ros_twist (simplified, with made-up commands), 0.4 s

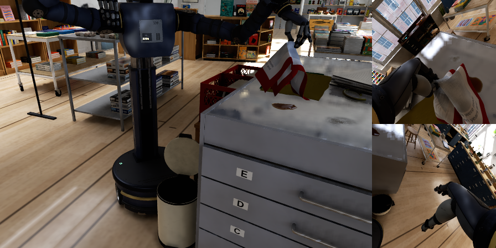R 361 -230 1221, 0 0 -100, 100 0 0, 96, tips 15 -12 123, 21 106 124, 4 106 125, -13 107 122, -28 104 102. L 720 420 1150, 14 5 -99, -90 -40 -15, 0, tips 16 -35 122, 21 -48 125, 3 -47 125, -12 -46 122, -28 -86 110. Camera 1581 -427 1310, -83 36 -42, 39 92 1

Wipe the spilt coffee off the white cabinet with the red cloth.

right_twist: {linear: {x: 0.000, y: 0.000, z: 0.000}, angular: {x: 0.00, y: 0.00, z: 0.00}}
right_gripper: {position: 0.096}
right_thumb: {thumb_x: 0.000, thumb_y: 0.000, thumb_z: 0.000}
right_index: {index_x: 0.000, index_y: 0.000, index_z: 0.000}
right_middle: {middle_x: 0.000, middle_y: 0.000, middle_z: 0.000}
right_ring: {ring_x: 0.000, ring_y: 0.000, ring_z: 0.000}
right_little: {little_x: 0.000, little_y: 0.000, little_z: 0.000}
left_twist: {linear: {x: 0.136, y: -0.163, z: -0.061}, angular: {x: 0.06, y: -0.07, z: -0.47}}
left_gripper: {position: 0.000}
left_thumb: {thumb_x: 0.000, thumb_y: 0.000, thumb_z: 0.000}
left_index: {index_x: 0.000, index_y: 0.000, index_z: 0.000}
left_middle: {middle_x: 0.000, middle_y: 0.000, middle_z: 0.000}
left_ring: {ring_x: 0.000, ring_y: 0.000, ring_z: 0.000}
left_little: {little_x: 0.000, little_y: 0.000, little_z: 0.000}
